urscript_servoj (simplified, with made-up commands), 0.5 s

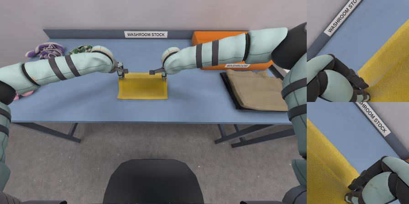R joints 110 43 -102 97 79 -69 111, 597 -57 863, 0 0 -100, 100 0 0, 0, tips 14 29 105, 18 42 105, 4 42 105. L joints 82 60 -70 103 74 -80 92, 603 174 864, 0 0 -100, -100 0 0, 0, tips 11 -29 105, 18 -41 105, 2 -43 106. Torso joints 174. Base. Head 0 46. Camera 185 1 1274, 52 0 -85, 0 -100 0
right: servoj([1.9137, 0.7566, -1.7783, 1.6876, 1.3717, -1.2110, 1.9377])
right: rq_move(253)
right: set_thumb([0.014, 0.029, 0.105])
right: set_index([0.018, 0.042, 0.105])
right: set_middle([0.004, 0.042, 0.105])
left: servoj([1.4306, 1.0519, -1.2227, 1.7976, 1.2872, -1.3943, 1.5975])
left: rq_move(254)
left: set_thumb([0.011, -0.029, 0.105])
left: set_index([0.018, -0.041, 0.105])
left: set_middle([0.002, -0.043, 0.106])
set_torso([0.174])
set_base([0.000, 0.000, 0.0000])
set_head([0.0013, 0.7985])

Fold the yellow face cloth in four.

right: servoj([1.9500, 0.8067, -1.7571, 1.7103, 1.3868, -1.2159, 1.8916])
right: rq_move(255)
right: set_thumb([0.018, 0.068, 0.082])
right: set_index([0.015, 0.017, 0.090])
right: set_middle([0.005, 0.029, 0.097])
left: servoj([1.4735, 1.0570, -1.2004, 1.8041, 1.3155, -1.4187, 1.5853])
left: rq_move(255)
left: set_thumb([0.019, -0.071, 0.080])
left: set_index([0.014, -0.014, 0.088])
left: set_middle([0.005, -0.028, 0.097])
set_base([0.000, 0.000, -0.0001])
